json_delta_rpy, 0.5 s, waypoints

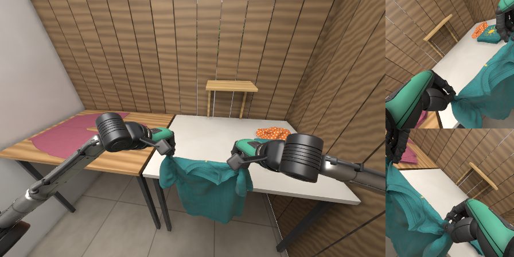R 446 -84 1013, 18 6 -98, 95 27 19, 0, tips 20 45 122, 23 60 126, 3 56 125, -13 50 121, -27 52 109. L 451 151 1027, 17 -5 -98, -94 29 -18, 0, tips 15 -50 122, 22 -57 127, 1 -50 126, -12 -47 122, -27 -49 109. Base. Camera 135 14 1343, 83 13 -54, 15 -99 -1

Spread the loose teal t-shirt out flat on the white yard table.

{"right": {"position": {"x": 14.0, "y": 0.0, "z": -76.7}, "rotation": {"roll": -0.8, "pitch": 2.2, "yaw": -0.8}, "thumb": {"thumb_x": 0.1, "thumb_y": 28.6, "thumb_z": -16.4}, "index": {"index_x": -2.5, "index_y": -23.5, "index_z": -10.3}, "middle": {"middle_x": 2.1, "middle_y": -10.7, "middle_z": -5.6}, "ring": {"ring_x": 0.0, "ring_y": -0.1, "ring_z": 0.0}}, "left": {"position": {"x": 22.1, "y": 0.0, "z": -79.4}, "rotation": {"roll": 0.8, "pitch": 2.1, "yaw": 1.0}, "thumb": {"thumb_x": 5.4, "thumb_y": -30.2, "thumb_z": -19.0}, "index": {"index_x": -2.4, "index_y": 26.9, "index_z": -12.6}, "middle": {"middle_x": 3.1, "middle_y": 11.6, "middle_z": -6.7}, "little": {"little_x": 0.1, "little_y": 0.0, "little_z": 0.0}}}
